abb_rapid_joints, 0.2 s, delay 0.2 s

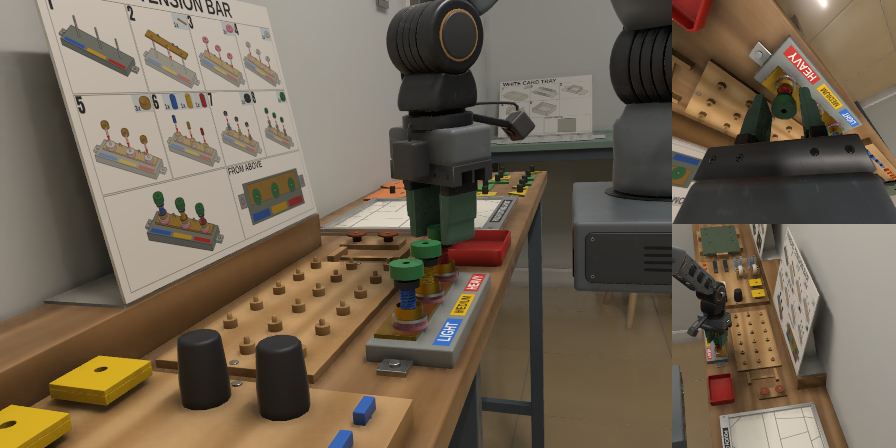R joints -49 20 122 -3 39 -2, 308 279 68, 1 -4 -100, -81 59 -3, 36. Torso joints 483. Camera 182 906 202, 36 -91 -19, -93 -35 -8
MoveAbsJ [-49.3,20.4,121.9,-3.2,39.0,-2.1], vmax, fine, tool0;
g_MoveTo 36.2;
Set_torso [483.2];

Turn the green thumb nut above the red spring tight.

MoveAbsJ [-49.1,19.8,123.0,-3.0,36.8,-49.8], vmax, fine, tool0;
